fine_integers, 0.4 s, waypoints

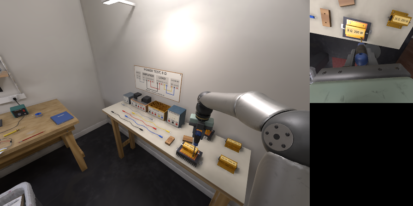R 528 -3 222, -2 1 -100, -27 -96 0, 31. Base. Camera 22 163 684, 87 12 -47, 14 -99 0
52763,-313,22228,-31078,4247,273,3103,0,0,0

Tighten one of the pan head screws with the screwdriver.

52631,-467,21922,-25422,18207,230,2165,-17,12,-1
